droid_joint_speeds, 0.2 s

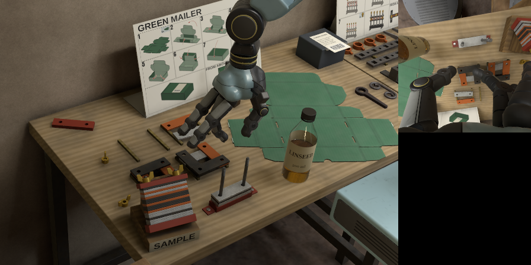R joints 0 18 34 126 -10 42 -39, 472 254 158, -7 3 -100, 19 98 2, 36, tips 0 -31 176, 30 124 157, 0 29 178, -30 120 161. Torso joints 511. Base. Camera -396 1070 1030, 62 -51 -60, -58 -81 8

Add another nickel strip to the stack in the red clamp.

[0.15, 0.28, 0.05, -0.19, -0.47, -0.04, -0.93, 0.76, 0.000, 0.000, 0.000, 0.000, 0.000, 0.000, 0.000, 0.000, 0.000, 0.000, 0.000, 0.000, 0.000, 0.000, 0.000, 0.00]
